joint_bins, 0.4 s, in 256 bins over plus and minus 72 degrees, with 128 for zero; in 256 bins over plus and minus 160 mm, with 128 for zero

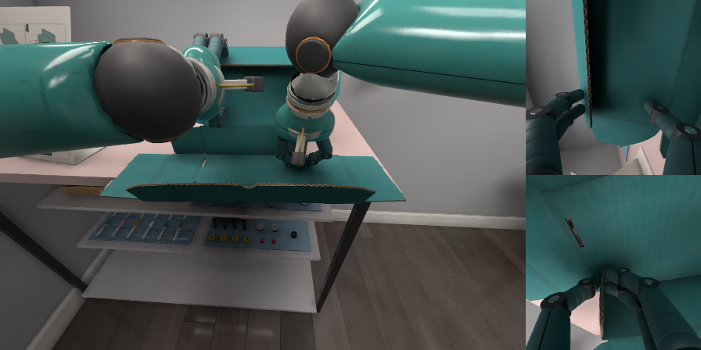R joints 63 30 -60 92 38 -86 -12, 533 -68 820, 42 -4 -91, 17 98 3, 0, tips 0 -22 145, 12 -6 141, -12 -6 142. L joints 56 37 -65 109 -21 -77 85, 584 80 956, 98 -2 -19, -19 2 -98, 83, tips 0 52 145, 12 -48 146, -12 -47 146. Torso joints 480. Base. Head 0 38. Camera 192 0 1048, 79 0 -61, 0 -100 0

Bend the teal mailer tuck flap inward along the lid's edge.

128 128 128 128 128 128 128 0 128 128 128 128 128 128 128 128 128 131 132 132 146 139 113 120 157 128 123 128 128 127 128 128 127 128 128 128 128 128 128 128
